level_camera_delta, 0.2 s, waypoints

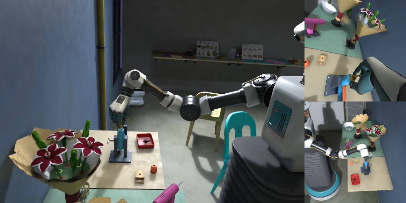R -115 503 871, 0 100 1, -46 0 -89, 9, tips 15 30 124, 15 65 126, 6 43 74, -10 41 66, -21 39 60. Base. Camera 697, 3 39 92, 100 -7 0

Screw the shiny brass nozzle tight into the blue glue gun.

R500499499499481499495t500503500i501498499m500500500r500500500l500500500 B500500500
